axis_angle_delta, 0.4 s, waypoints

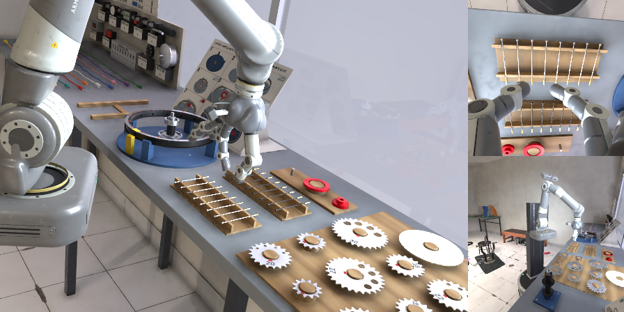R 457 134 113, -4 8 -100, -46 89 9, 29, tips 0 -36 176, 30 124 157, 0 16 178, -30 125 157. Base. Camera 232 -864 552, 21 90 -38, 98 -16 15

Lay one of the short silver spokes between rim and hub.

position: 2.2 -5.8 -2.0; rotation: 0.93 0.37 -0.10 1.1; gripper: 0.9; thumb: 0.0 1.9 0.0; index: 0.0 0.0 0.0; middle: 0.0 -0.3 0.0; ring: 0.0 0.0 0.0
base: 0.0 0.0 0.0
